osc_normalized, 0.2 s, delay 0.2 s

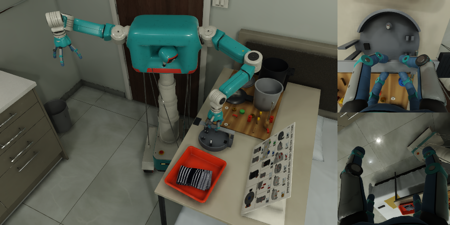R 321 -495 449, 0 0 -100, 0 100 0, 126, tips 0 -73 123, 72 0 123, 0 72 123, -72 0 123. L 461 319 105, 0 -1 -100, 42 -91 0, 33, tips 0 23 122, 23 0 122, 0 -23 122, -23 0 122. Base. Camera 1528 207 1239, -71 -10 -70, -10 99 -3

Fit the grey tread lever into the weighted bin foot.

[0.000, 0.000, 0.000, 0.000, 0.000, 0.000, -1.00, 0.000, 0.000, 0.000, 0.000, 0.000, 0.000, 0.000, 0.000, 0.000, 0.000, 0.000, 0.000, 0.002, -0.002, -0.003, 0.000, 0.000, 0.000, 0.71, 0.000, 0.000, 0.000, 0.000, 0.000, 0.000, 0.000, 0.000, 0.000, 0.000, 0.000, 0.000, 0.000, 0.000, 0.000]
